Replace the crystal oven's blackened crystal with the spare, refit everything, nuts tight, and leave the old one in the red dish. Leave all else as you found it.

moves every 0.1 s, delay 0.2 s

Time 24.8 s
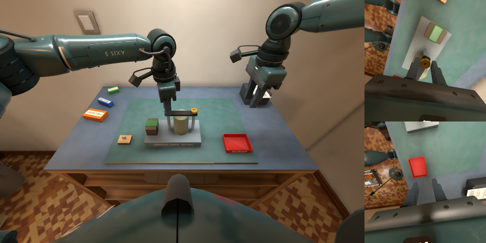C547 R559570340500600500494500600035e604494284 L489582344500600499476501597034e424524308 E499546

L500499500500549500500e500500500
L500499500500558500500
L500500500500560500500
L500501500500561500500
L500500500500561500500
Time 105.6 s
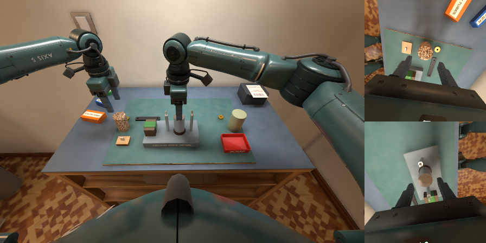C547 R500586343500600500502500400059e569536314 L436585355501600500499500600066e395529293 E499546

hold
hold
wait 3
R500510501
R501520501
R500523500
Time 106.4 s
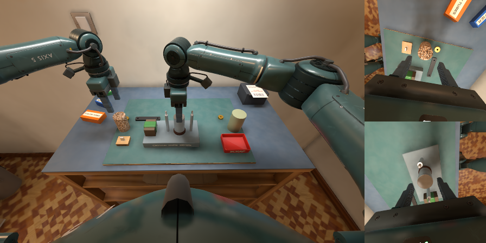C547 R500587343500600500502500400059e569538314 L436585355501600500499500600066e395529293 E499546

R500518500
R500510499
hold
hold
R500500501500500500478
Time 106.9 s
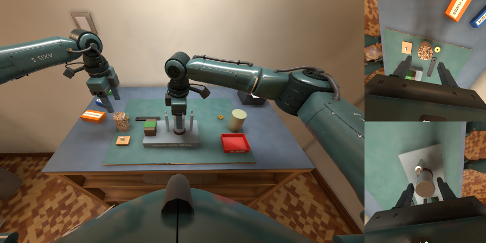C547 R500596343500600500502500400059e569542314 L436585355501600500499500600066e395529293 E499546

hold
R500500500
hold
hold
hold
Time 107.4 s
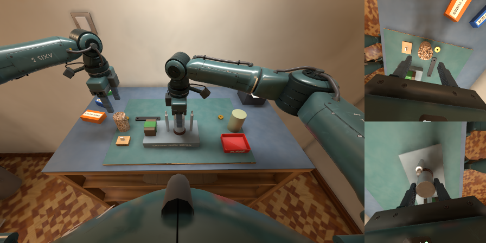C547 R500596344500600500502500400043e569542314 L436585355501600500499500600066e395529293 E499546

R500499500500500500493
R500494500500500500504e501494500
R500488500e502490500
R500480500
R500473500
R499464500
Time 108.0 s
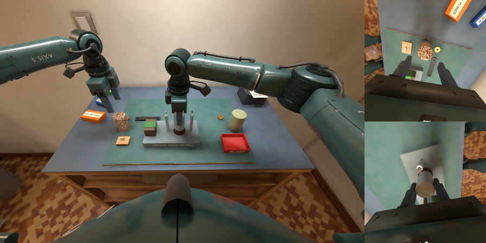C547 R500593344500600500502500400042e569540314 L436584355501600500499500600066e395529293 E499546

R500461500
R502463503
R504470508 L501498500500500500485
R509482517 L502489500
R514493526 L507480499
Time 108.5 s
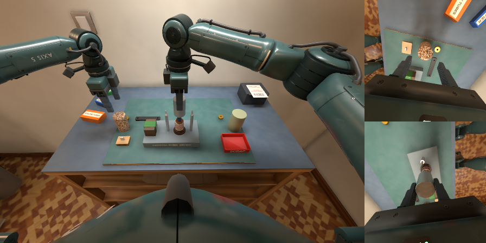C547 R501574345500600500502500400042e568532314 L436584355501600500499500600066e395529293 E499546

R521501533e501498500 L523480496
R526507534e505500499 L539485493
R533518523e519507497 L549492491
R537528509 L552497491
R538533499 L554500490
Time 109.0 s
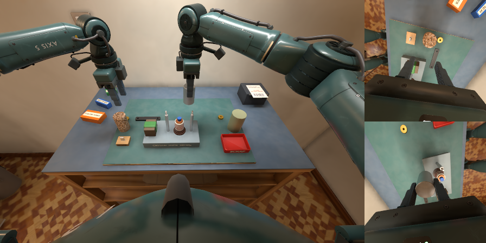C547 R511573359500600500502500400042e569529314 L448576353501600500499500600051e399525296 E499546

R538534494 L554500490
R537535491 L553500491
R536535490 L553500491
R531536492 L553501491
R526535494e521513489 L551503491
